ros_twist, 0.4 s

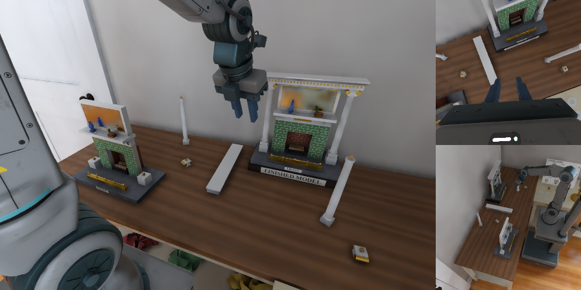R 464 -139 316, 37 -10 -92, -27 -96 0, 33. Base. Camera -16 -258 525, 79 33 -52, 37 -93 -2

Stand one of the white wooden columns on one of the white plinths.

twist: {linear: {x: 0.023, y: -0.226, z: -0.028}, angular: {x: 0.01, y: 0.02, z: -0.17}}
gripper: {position: 0.033}
cmd_vel: {linear: {x: 0.000, y: 0.000}, angular: {z: 0.000}}
